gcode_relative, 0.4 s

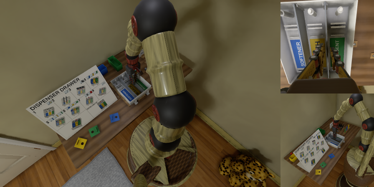R 472 -186 64, -1 0 -100, 0 -100 0, 16. Base. Camera 27 145 857, 36 -32 -87, -66 -75 0

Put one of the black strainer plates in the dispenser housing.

G91 G1 X6.9 Y-19.5 Z29.1 A0.0 B0.0 C6.2 S16.0
